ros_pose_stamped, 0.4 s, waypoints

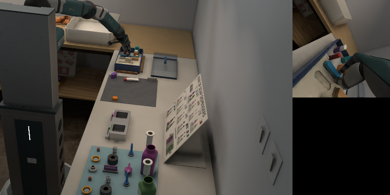R 715 -384 72, -2 -36 -93, 100 -9 1, 3, tips 16 33 124, 16 56 126, 7 45 62. Base. Camera -1446 -551 1026, 86 1 -51, 6 -99 10
pose: {position: {x: 0.7153, y: -0.3837, z: 0.0717}, orientation: {x: 0.725, y: 0.665, z: -0.131, w: 0.125}}
gripper: {position: 0.0027}
thumb: {thumb_x: 0.0156, thumb_y: 0.0330, thumb_z: 0.1244}
index: {index_x: 0.0159, index_y: 0.0565, index_z: 0.1260}
middle: {middle_x: 0.0066, middle_y: 0.0449, middle_z: 0.0622}
base: {forward: 0.0000, left: 0.0000, turn_left: 0.000}

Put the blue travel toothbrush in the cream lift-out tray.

pose: {position: {x: 0.7157, y: -0.3838, z: 0.0687}, orientation: {x: 0.725, y: 0.665, z: -0.131, w: 0.126}}
gripper: {position: 0.0000}
thumb: {thumb_x: 0.0161, thumb_y: 0.0445, thumb_z: 0.1212}
index: {index_x: 0.0180, index_y: 0.0442, index_z: 0.1218}
middle: {middle_x: 0.0066, middle_y: 0.0450, middle_z: 0.0622}
